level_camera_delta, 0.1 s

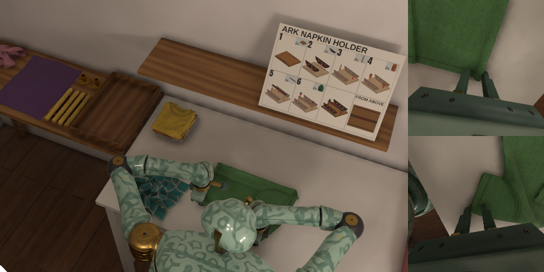R 197 1634 820, 3 100 6, 38 -6 92, 25. L 4 1634 988, 4 100 9, -38 10 -92, 27. Base. Camera 1648, 0 78 62, 100 -1 0

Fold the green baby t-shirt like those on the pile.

R501503503501500499494 L501502503500500499495
